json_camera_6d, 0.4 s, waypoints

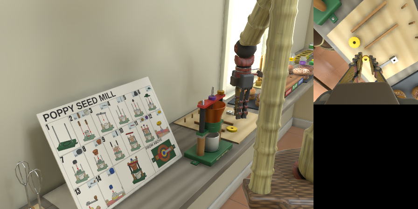R 352 35 1282, 1 93 37, -29 -35 89, 22. Base. Camera 564, -1 -93 -36
{"arm": {"position": [0.352, 0.035, 1.282], "rotation": [-0.957, 0.116, -0.265, -0.289, -0.350, 0.891], "gripper": 0.022}, "base": [0.000, 0.000, 0.000]}

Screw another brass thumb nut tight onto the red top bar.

{"arm": {"position": [0.342, -0.041, 1.241], "rotation": [-0.930, 0.144, -0.338, -0.367, -0.337, 0.867], "gripper": 0.014}, "base": [0.000, 0.000, 0.000]}
